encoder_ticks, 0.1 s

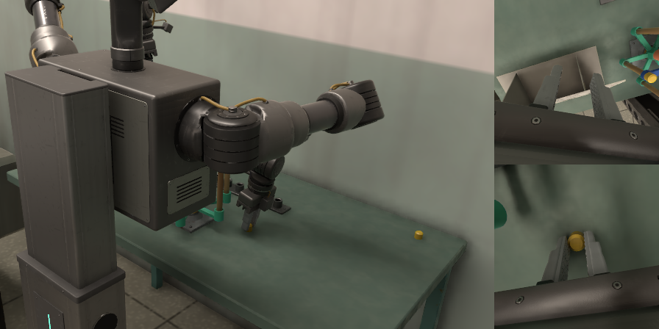R joints 93 13 -123 115 -47 -12 -84, 409 -62 21, 0 21 -98, 100 0 0, 21. L joints 148 54 -127 121 -76 28 -58, 441 371 348, 15 -9 -98, -50 -87 0, 38. Torso joints 714. Base. Camera -628 -824 766, 73 55 -40, 62 -78 6
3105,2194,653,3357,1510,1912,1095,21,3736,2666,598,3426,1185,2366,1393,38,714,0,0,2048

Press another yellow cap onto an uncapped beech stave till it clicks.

3114,2195,658,3365,1506,1917,1103,0,3736,2667,598,3426,1185,2366,1393,38,714,0,0,2048
